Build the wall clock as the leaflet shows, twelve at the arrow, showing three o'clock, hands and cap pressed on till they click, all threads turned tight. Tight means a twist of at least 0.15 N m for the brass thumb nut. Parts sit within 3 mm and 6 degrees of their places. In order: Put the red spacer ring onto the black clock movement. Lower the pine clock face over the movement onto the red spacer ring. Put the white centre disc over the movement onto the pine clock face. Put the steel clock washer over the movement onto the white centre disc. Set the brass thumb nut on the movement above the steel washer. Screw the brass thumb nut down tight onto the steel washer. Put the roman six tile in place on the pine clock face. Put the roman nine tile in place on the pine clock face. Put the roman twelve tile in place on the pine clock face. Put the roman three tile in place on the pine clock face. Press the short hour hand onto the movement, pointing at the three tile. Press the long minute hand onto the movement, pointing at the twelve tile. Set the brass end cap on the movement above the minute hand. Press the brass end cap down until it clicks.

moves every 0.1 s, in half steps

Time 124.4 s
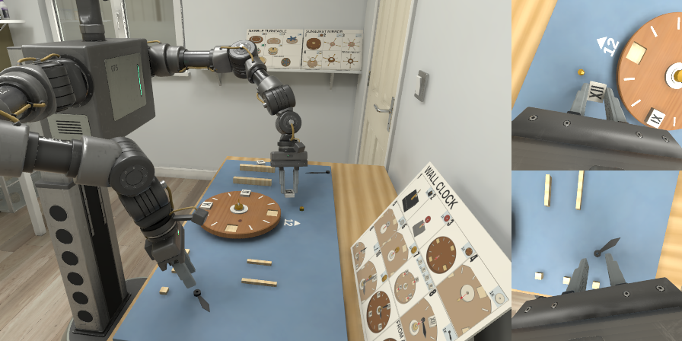C524 R468624397533594506518500402032e400533360 L530623494502594466400500494029e493529562

L443492409500526500500
L447492416499524501500
L455494428499522501500
L468496449499516499500
L479498467499510499500
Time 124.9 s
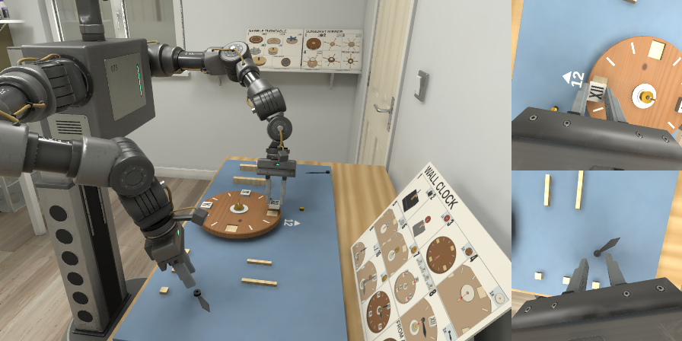C524 R468624397533594506518500402032e400533360 L516622473494594466401500516029e488529546

L491498486
hold
L500500500500500500500
hold
hold
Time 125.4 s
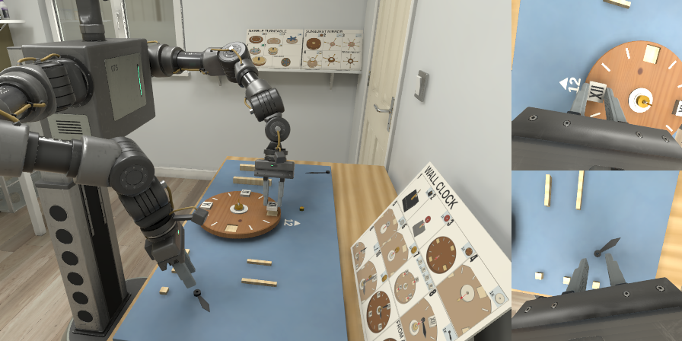C524 R468624397533594506518500402032e400533360 L515622471494594466402500518029e487530544

L500506503
L500514503501500501500
L500518503
L501518501
L500516500
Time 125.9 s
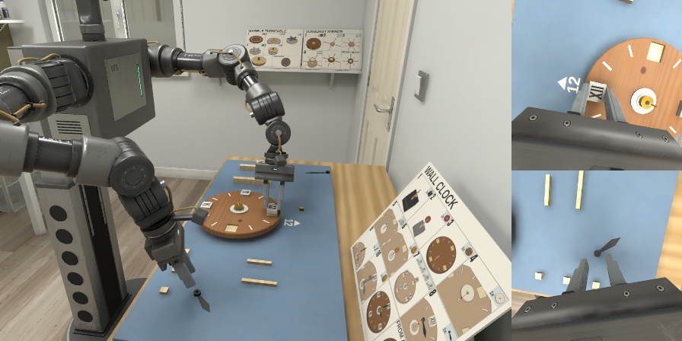C524 R468624397533594506518500402032e400533360 L515625471493594466402499518029e487532543

L499516501
Le501514501
hold
L500500500501500499500
hold
